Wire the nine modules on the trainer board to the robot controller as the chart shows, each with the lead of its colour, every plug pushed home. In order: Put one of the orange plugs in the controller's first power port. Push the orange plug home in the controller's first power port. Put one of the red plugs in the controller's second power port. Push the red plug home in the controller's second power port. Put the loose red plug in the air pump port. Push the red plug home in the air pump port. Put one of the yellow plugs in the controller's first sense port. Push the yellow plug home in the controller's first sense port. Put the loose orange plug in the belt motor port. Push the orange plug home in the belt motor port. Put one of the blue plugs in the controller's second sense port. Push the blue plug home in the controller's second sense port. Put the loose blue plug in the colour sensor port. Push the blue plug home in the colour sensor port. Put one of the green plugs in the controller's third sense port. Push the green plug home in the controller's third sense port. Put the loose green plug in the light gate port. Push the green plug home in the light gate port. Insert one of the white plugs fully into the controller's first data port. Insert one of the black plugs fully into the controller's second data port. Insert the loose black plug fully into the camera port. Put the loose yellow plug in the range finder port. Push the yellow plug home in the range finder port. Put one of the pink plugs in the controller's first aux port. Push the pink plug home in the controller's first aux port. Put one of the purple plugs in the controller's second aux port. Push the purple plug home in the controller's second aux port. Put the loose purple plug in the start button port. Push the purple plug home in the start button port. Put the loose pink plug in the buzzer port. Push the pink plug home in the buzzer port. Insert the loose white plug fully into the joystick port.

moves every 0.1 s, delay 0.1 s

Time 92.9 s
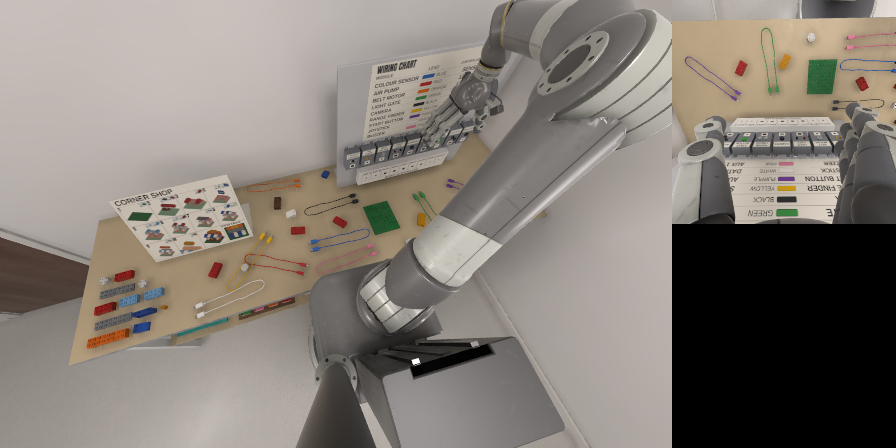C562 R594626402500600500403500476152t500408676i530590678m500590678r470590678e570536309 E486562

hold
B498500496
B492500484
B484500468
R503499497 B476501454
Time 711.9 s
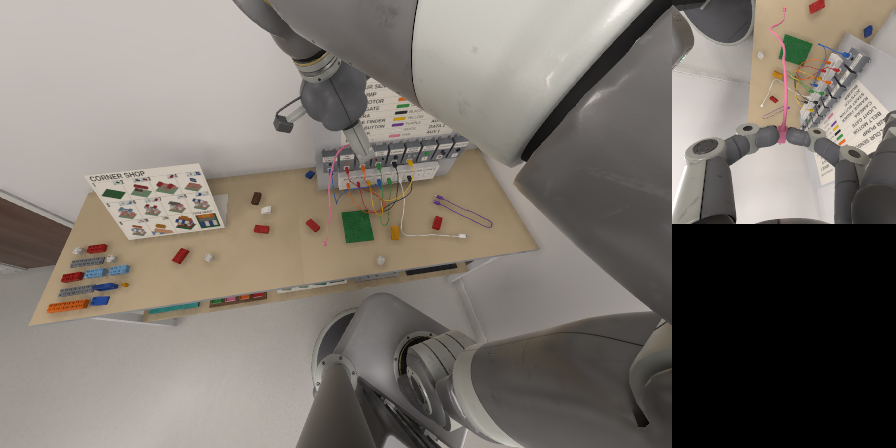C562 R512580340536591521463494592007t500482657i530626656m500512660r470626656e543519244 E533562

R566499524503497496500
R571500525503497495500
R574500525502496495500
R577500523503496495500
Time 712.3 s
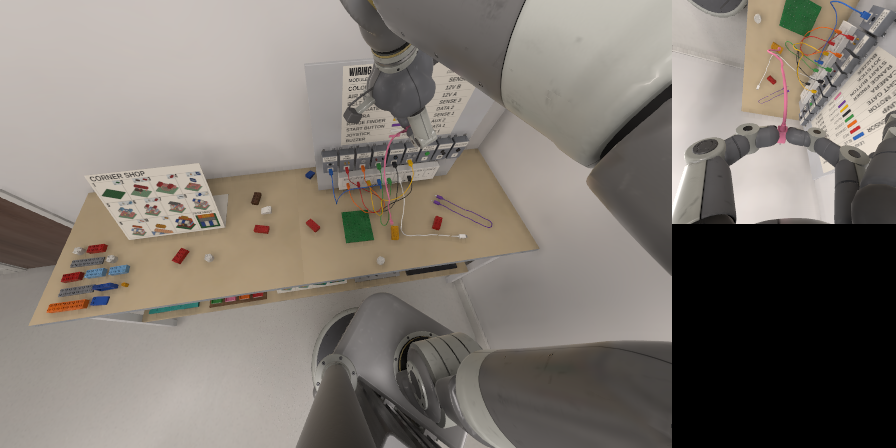C562 R541580351540588525458493591007t500482657i530626656m500512660r470626656e546519240 E533562

R579499520504496495500
R580499514503496495500
R581500510503496494500
R581500505504496494500
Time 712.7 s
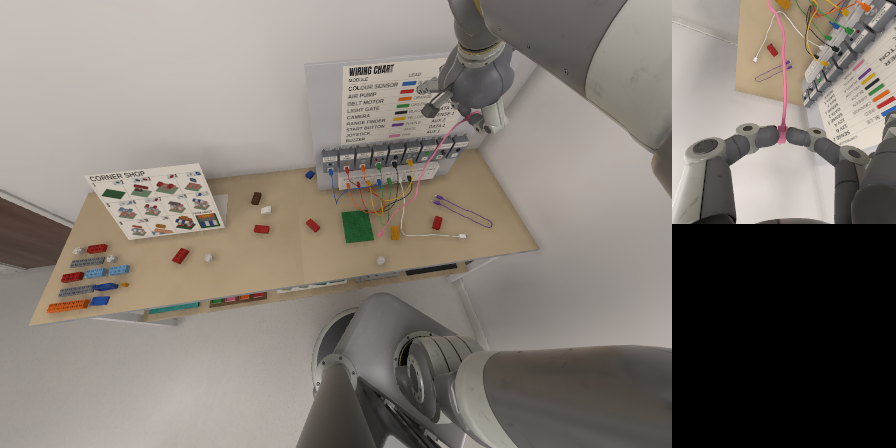C562 R576580359544585530452494588007t500482657i530626656m500512660r470626656e548519240 E533562

R582500500504496495500
R582499496504497495500
R580500494504497495500
R575500493504496495500
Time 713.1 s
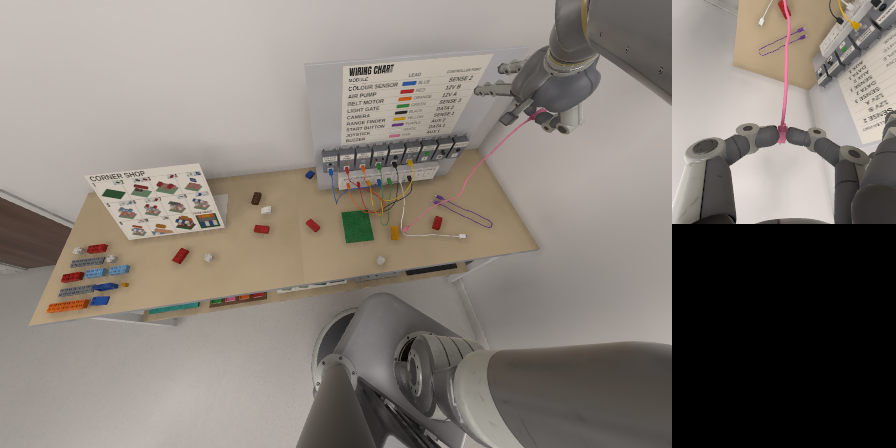C562 R612580360548580536447494584007t500482657i530626656m500512660r470626656e550519241 E533562

R570499493503496496500
R564499494503497496500
R559499496503498496500
R552500498503498496500
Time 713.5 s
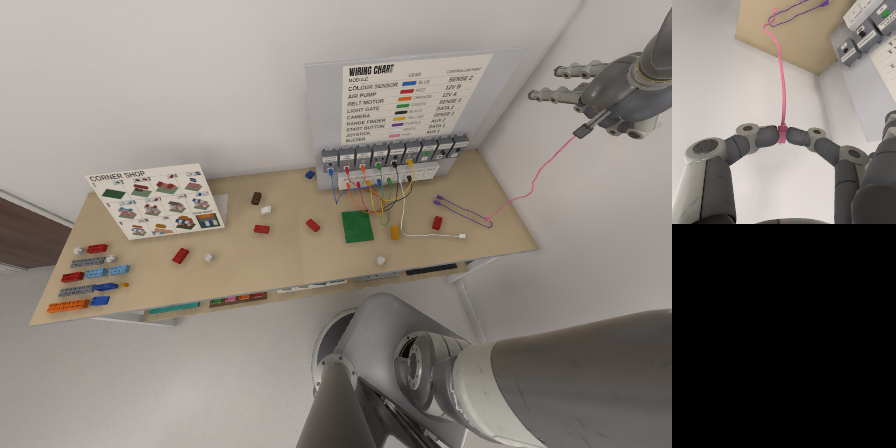C562 R643580357550575542442493581007t500482657i530626656m500512660r470626656e554519246 E533562

R547500499503498497500
R541500500502498497500
R535500502502498498500
R528500503502498498500e509505517
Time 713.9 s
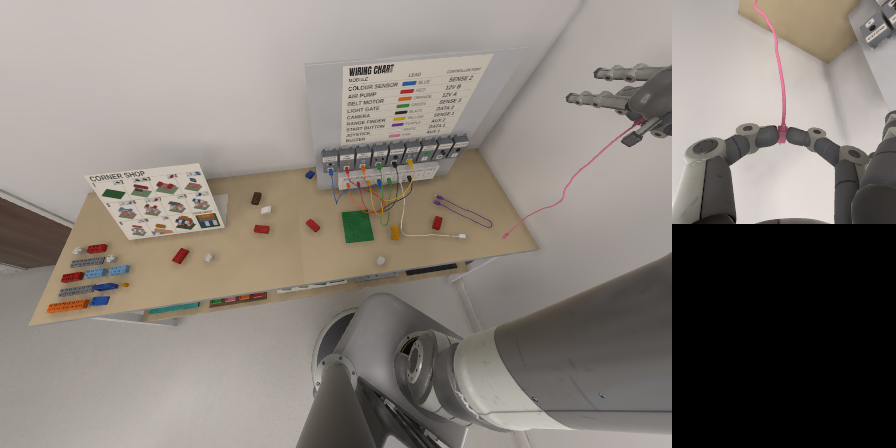C562 R665580357552572546440494579007t500482657i530626656m500512660r470626656e559521255 E533562

R523499503
R517499503501499498500
R513500500
R507500500
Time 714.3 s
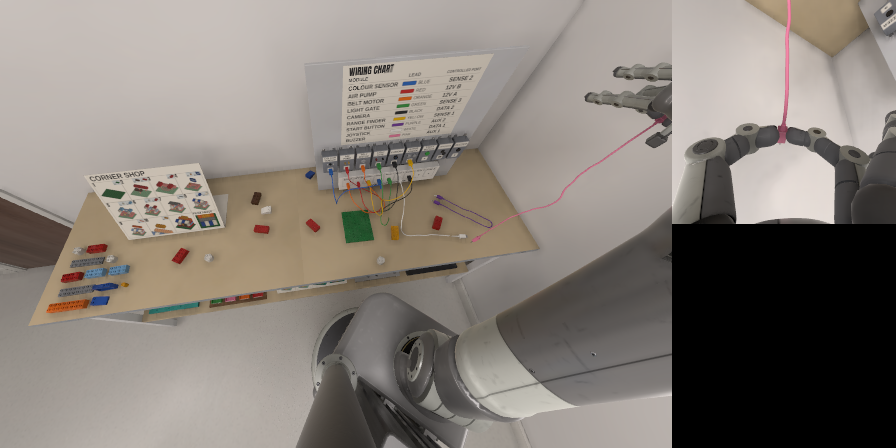C562 R675580358553570548438494578007t500482657i530626656m500512660r470626656e563523261 E533562

R502500500501500500500
hold
hold
hold
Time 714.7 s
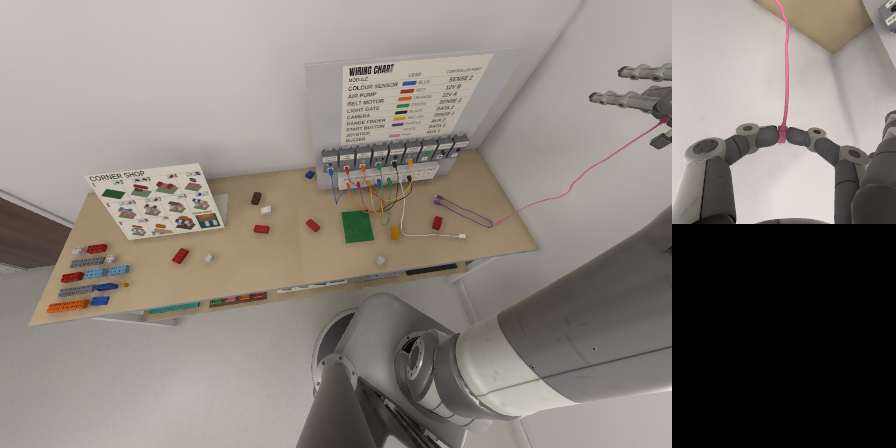C562 R677580358553570549438493578007t500482657i530626656m500512660r470626656e564523262 E533562

hold
hold
hold
hold
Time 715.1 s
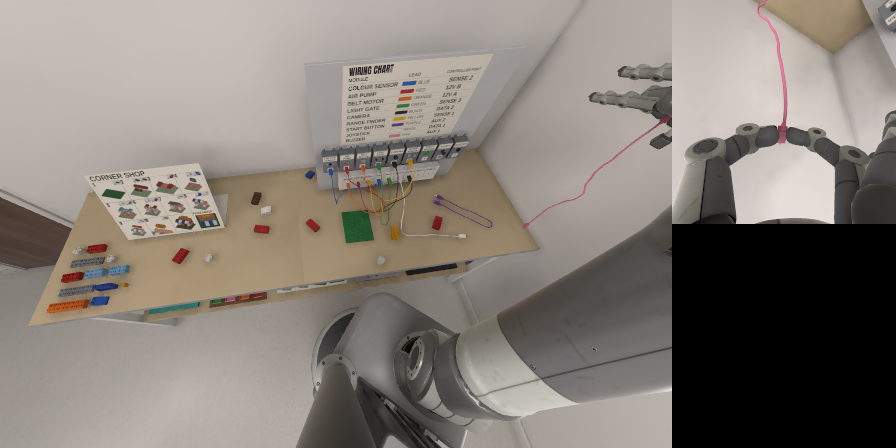C562 R677580358553569549438493578007t500482657i530626656m500512660r470626656e564523262 E533562

hold
hold
hold
hold
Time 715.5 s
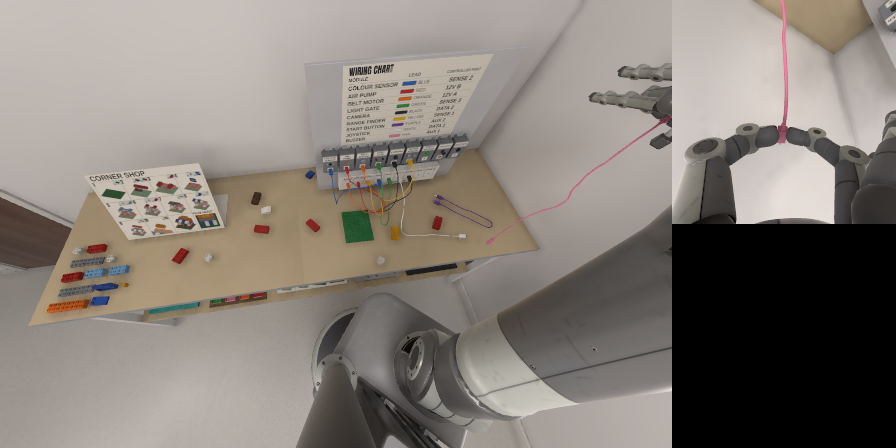C562 R677580358553569549438493578007t500482657i530626656m500512660r470626656e564523262 E533562

hold
hold
hold
hold
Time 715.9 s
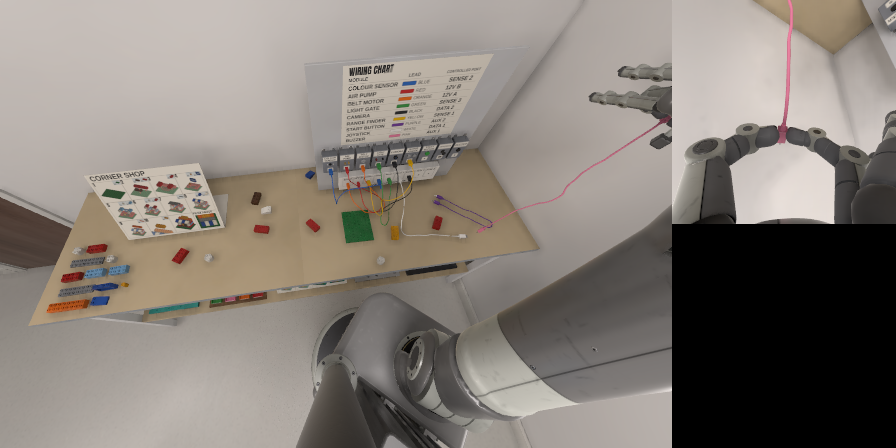C562 R677580358553569549438493578007t500482657i530626656m500512660r470626656e564523262 E533562

hold
hold
hold
hold
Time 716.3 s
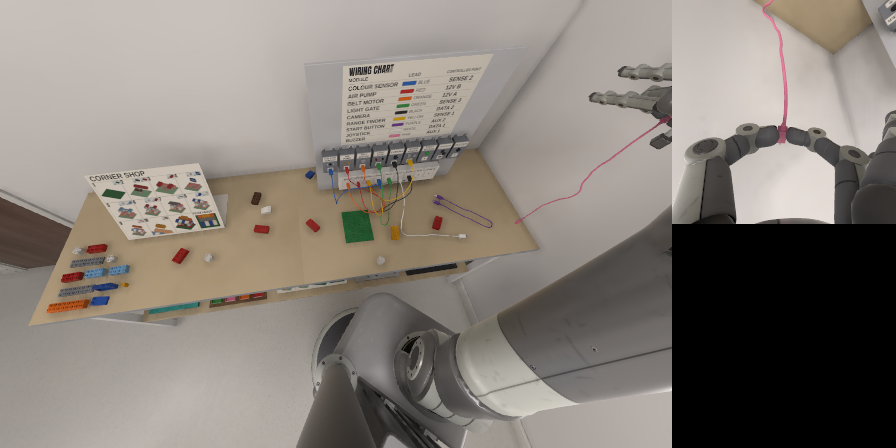C562 R677580358553569549438493578007t500482657i530626656m500512660r470626656e564523262 E533562

hold
hold
hold
hold
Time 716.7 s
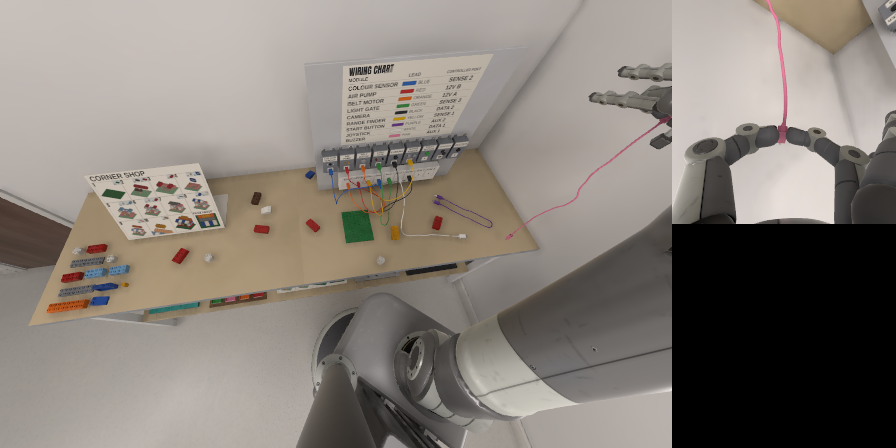C562 R677580358553569549438493578007t500482657i530626656m500512660r470626656e564523262 E533562

hold
hold
hold
hold
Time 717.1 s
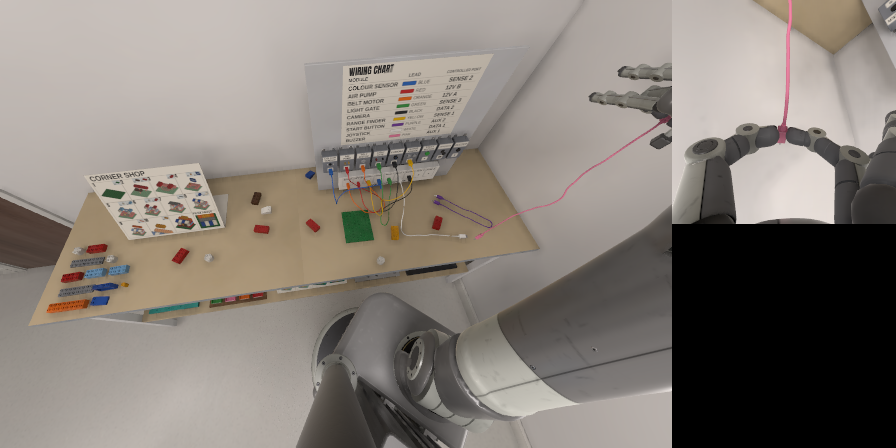C562 R677580358553569549438493578007t500482657i530626656m500512660r470626656e564523262 E533562

hold
hold
hold
hold
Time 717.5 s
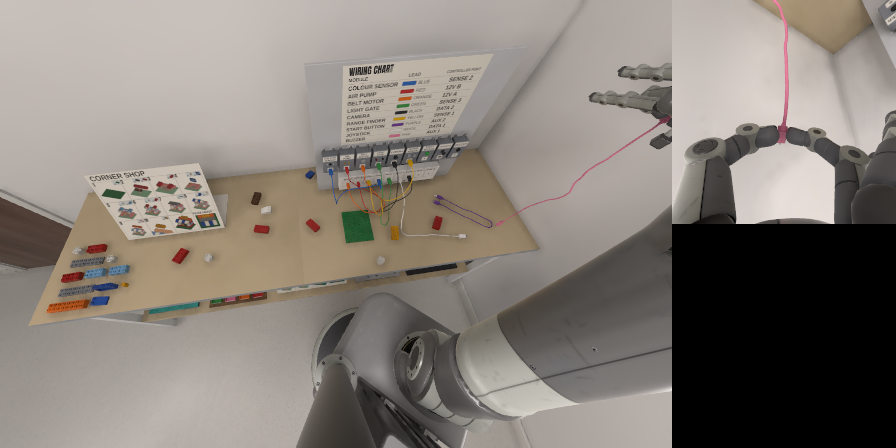C562 R677580358553569549438493578007t500482657i530626656m500512660r470626656e564523262 E533562

hold
hold
hold
hold
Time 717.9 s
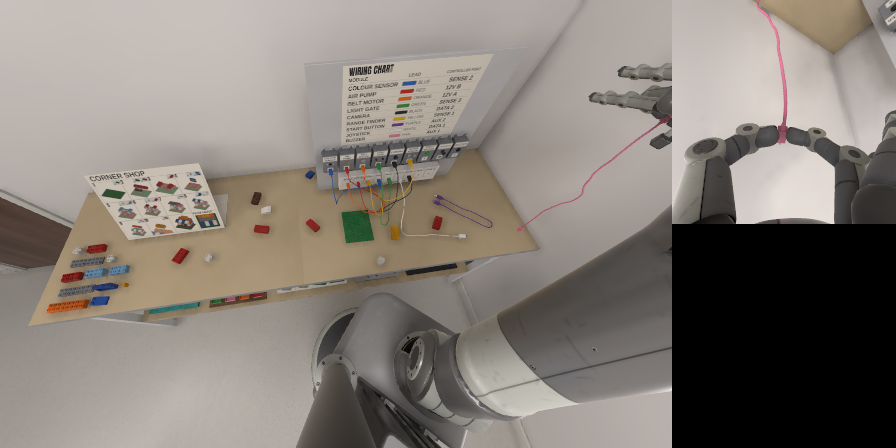C562 R677580358553569549438493578007t500482657i530626656m500512660r470626656e564523262 E533562

hold
hold
hold
hold
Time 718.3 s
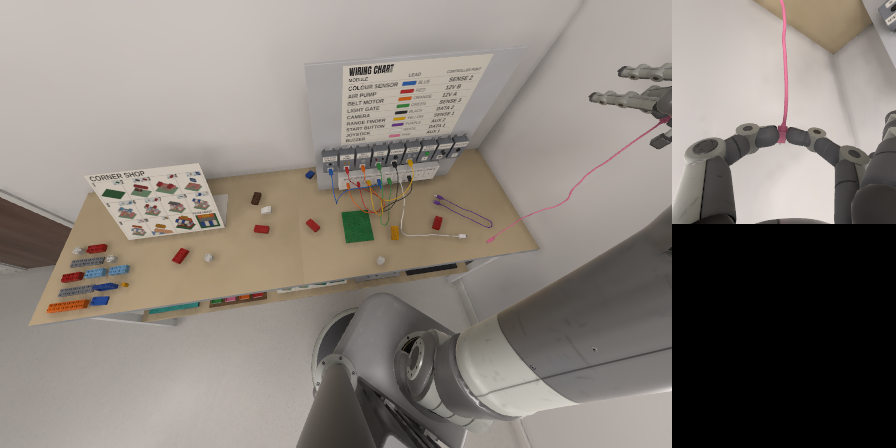C562 R677580358553569549438493578007t500482657i530626656m500512660r470626656e564523262 E533562

hold
hold
hold
hold
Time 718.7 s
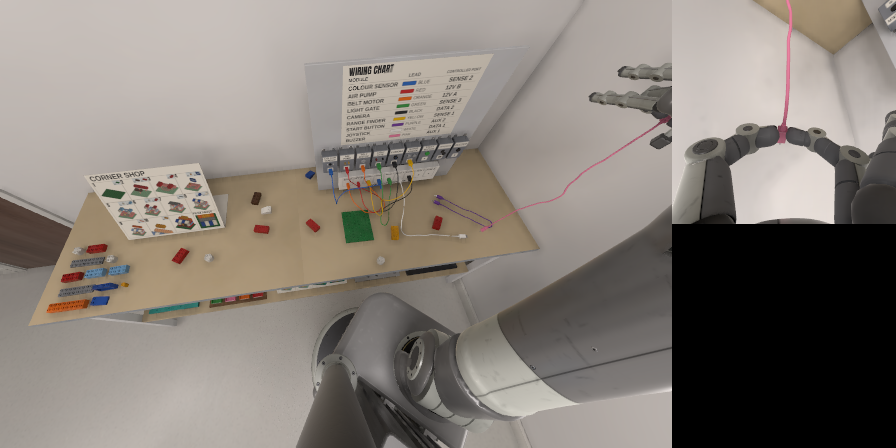C562 R677580358553569549438493578007t500482657i530626656m500512660r470626656e564523262 E533562

hold
hold
hold
hold
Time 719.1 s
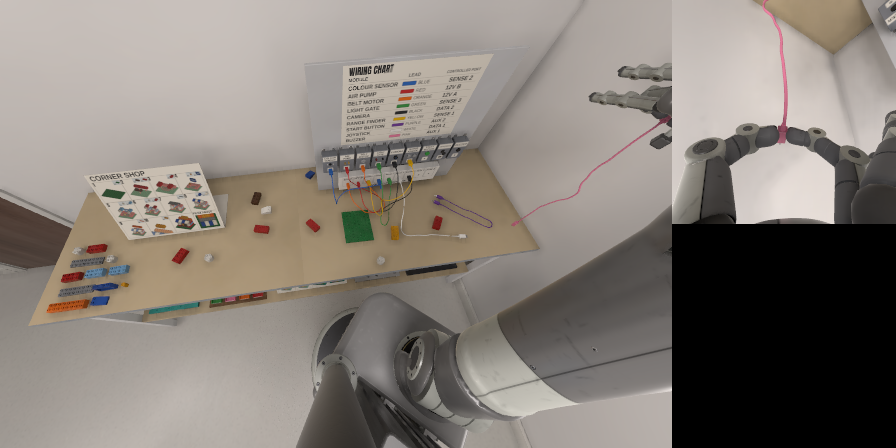C562 R677580358553569549438493578007t500482657i530626656m500512660r470626656e564523262 E533562

hold
hold
hold
hold
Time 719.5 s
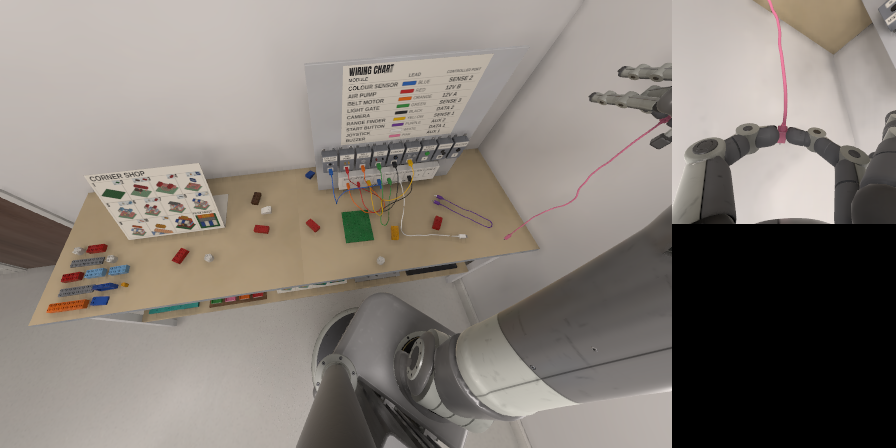C562 R677580358553569549438493578007t500482657i530626656m500512660r470626656e564523262 E533562

hold
hold
hold
hold
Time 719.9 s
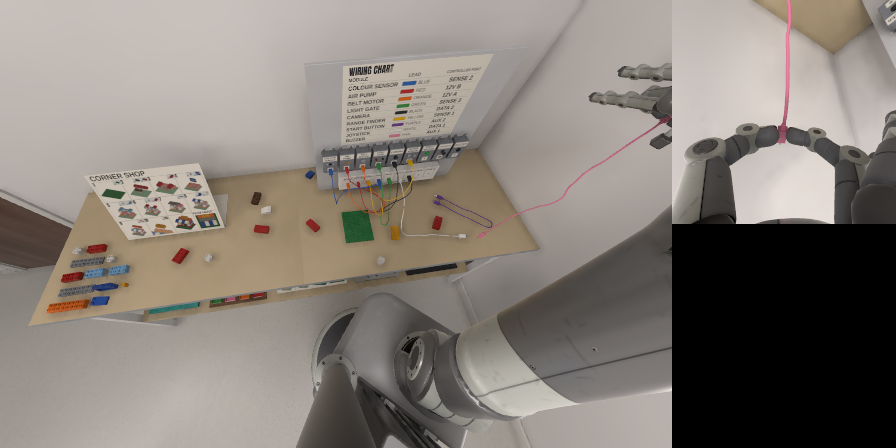C562 R677580358553569549438493578007t500482657i530626656m500512660r470626656e564523262 E533562

hold
hold
hold
hold
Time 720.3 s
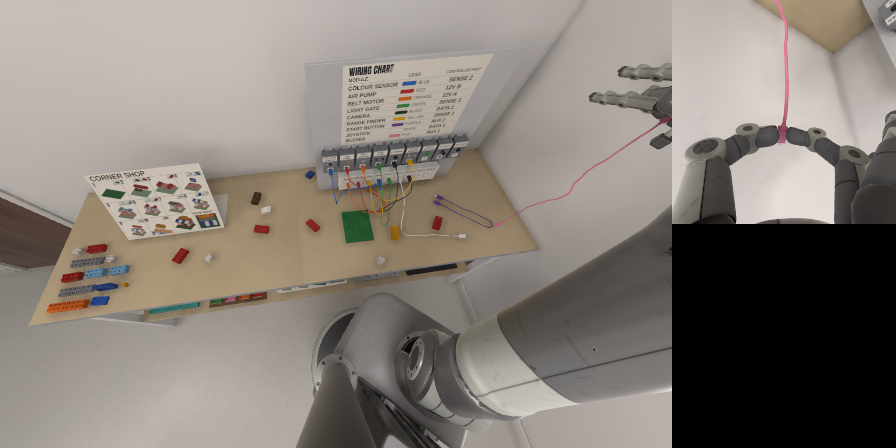C562 R677580358553569549438493578007t500482657i530626656m500512660r470626656e564523262 E533562

hold
hold
hold
hold
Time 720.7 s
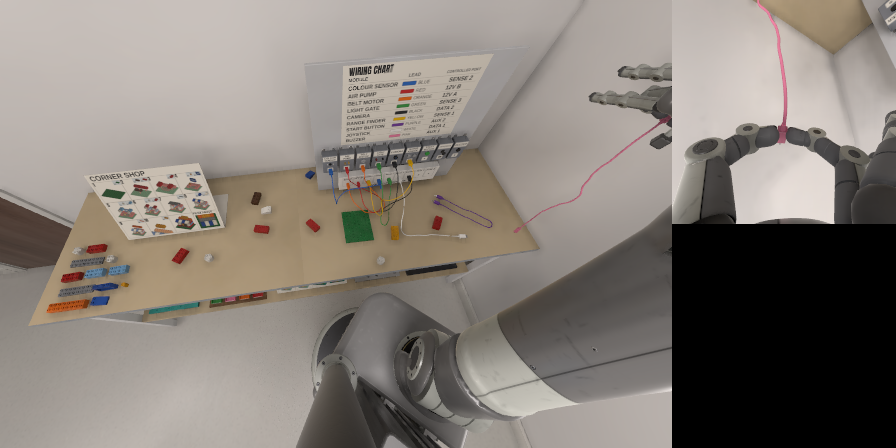C562 R677580358553569549438493578007t500482657i530626656m500512660r470626656e564523262 E533562

hold
hold
hold
hold
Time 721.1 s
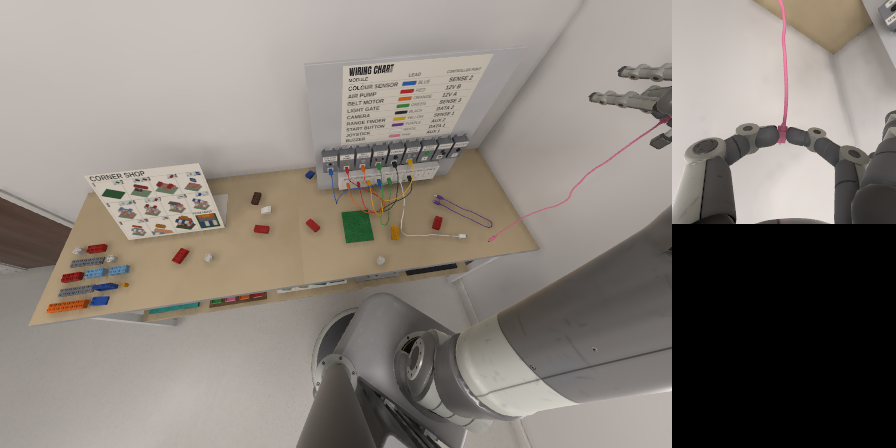C562 R677580358553569549438493578007t500482657i530626656m500512660r470626656e564523262 E533562

hold
hold
hold
hold
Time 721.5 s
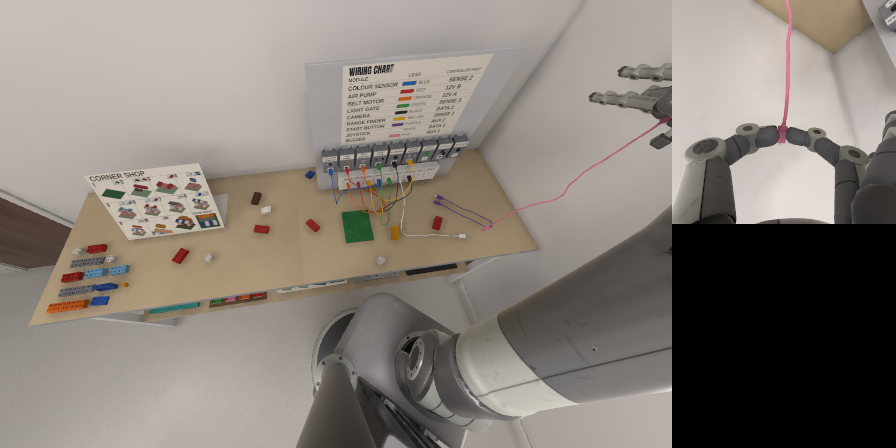C562 R677580358553569549438493578007t500482657i530626656m500512660r470626656e564523262 E533562

hold
hold
hold
hold
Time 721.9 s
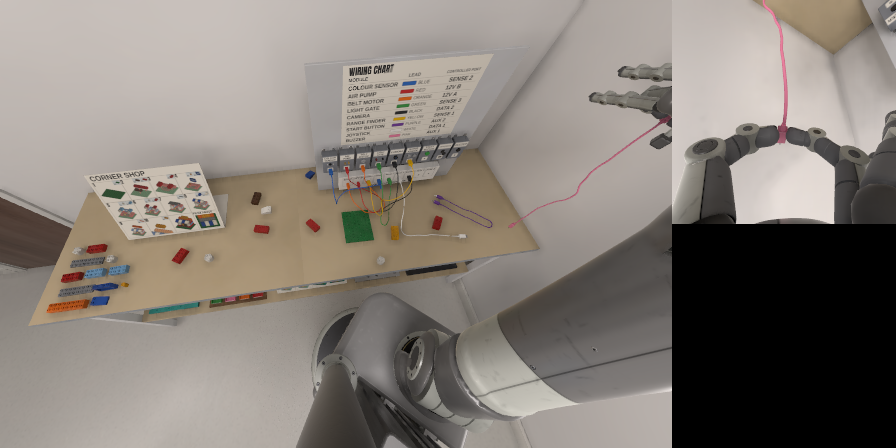C562 R677580358553569549438493578007t500482657i530626656m500512660r470626656e564523262 E533562

hold
hold
hold
hold
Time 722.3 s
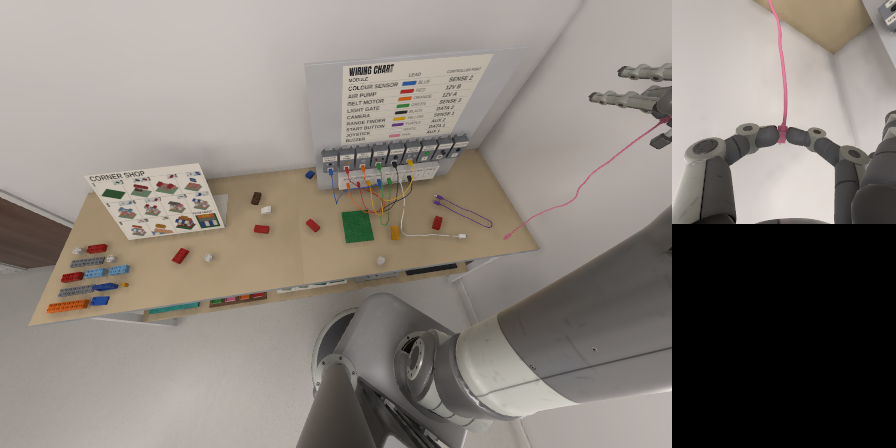C562 R677580358553569549438493578007t500482657i530626656m500512660r470626656e564523262 E533562

hold
hold
hold
hold
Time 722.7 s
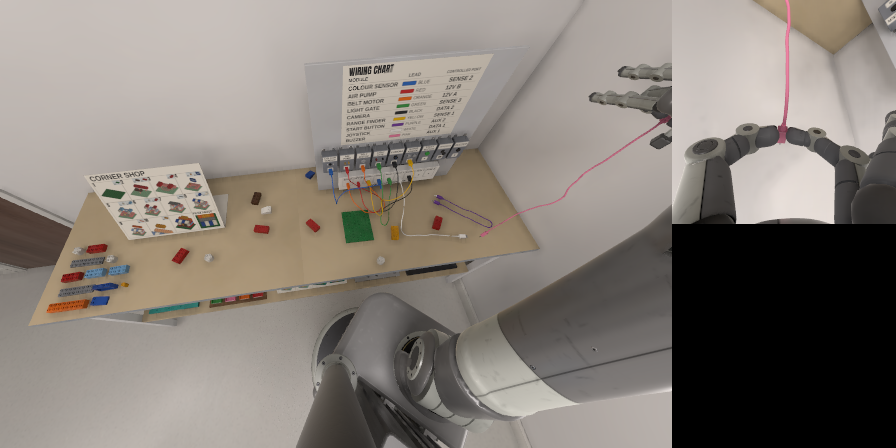C562 R677580358553569549438493578007t500482657i530626656m500512660r470626656e564523262 E533562

hold
hold
hold
hold
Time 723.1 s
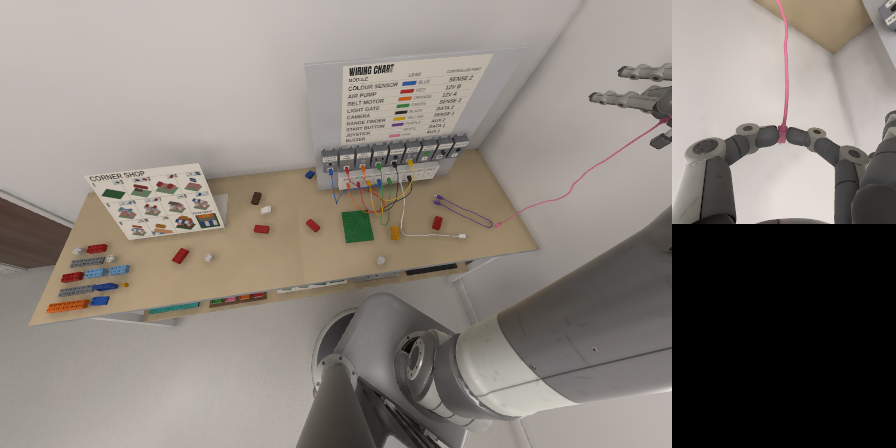C562 R677580358553569549438493578007t500482657i530626656m500512660r470626656e564523262 E533562

hold
hold
hold
hold
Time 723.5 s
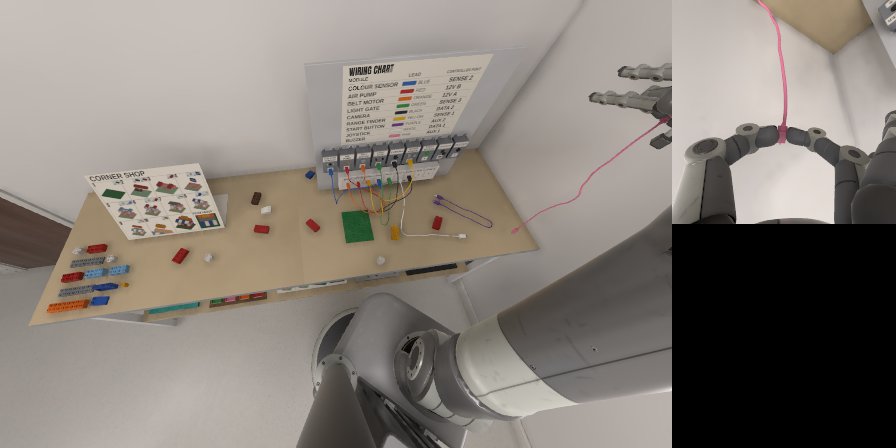C562 R677580358553569549438493578007t500482657i530626656m500512660r470626656e564523262 E533562

hold
hold
hold
hold
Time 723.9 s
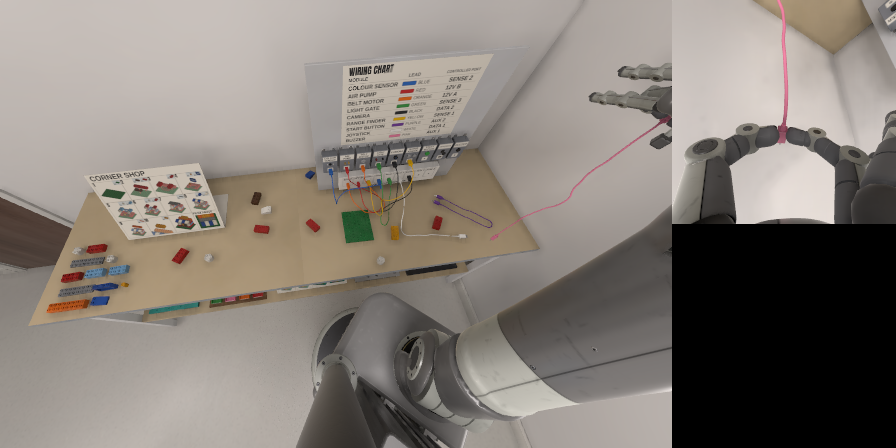C562 R677580358553569549438493578007t500482657i530626656m500512660r470626656e564523262 E533562

hold
hold
hold
hold
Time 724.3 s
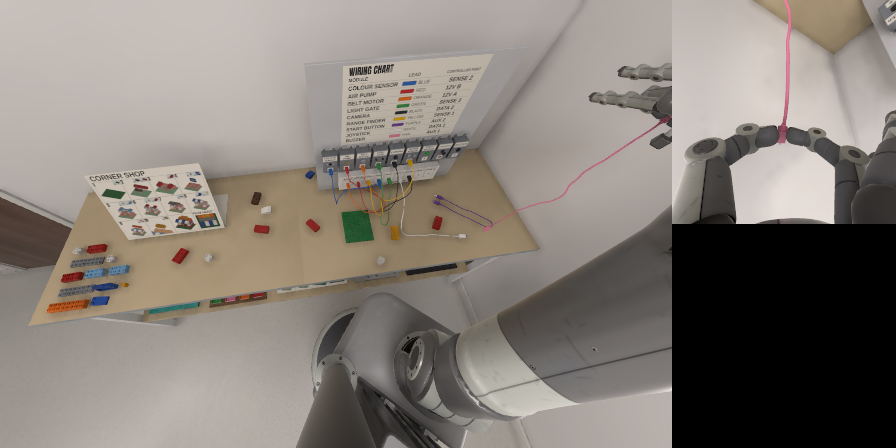C562 R677580358553569549438493578007t500482657i530626656m500512660r470626656e564523262 E533562

hold
hold
hold
hold
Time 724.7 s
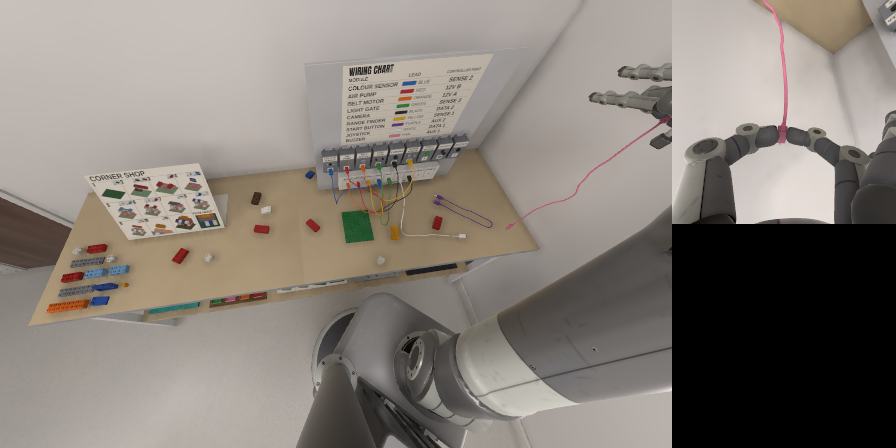C562 R677580358553569549438493578007t500482657i530626656m500512660r470626656e564523262 E533562

hold
hold
hold
hold
